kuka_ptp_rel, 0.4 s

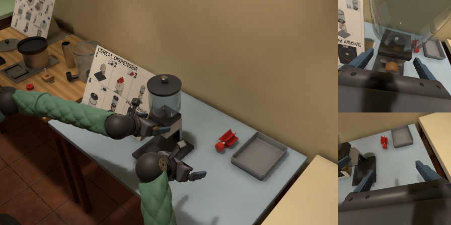R joints -34 65 62 137 -126 86 43, 521 -652 228, 72 -32 -62, -41 -91 0, 110. L joints 89 -10 -85 90 -150 80 78, 717 -467 196, 79 -36 -50, -41 -91 0, 110. Torso joints 458. Base. Camera -225 -850 1117, 72 25 -65, 31 -95 -2

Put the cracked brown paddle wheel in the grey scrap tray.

L: PTP_REL {A1 -0.28, A2 -0.84, A3 -0.09, A4 -3.54, A5 0.04, A6 -2.48, A7 -1.50}
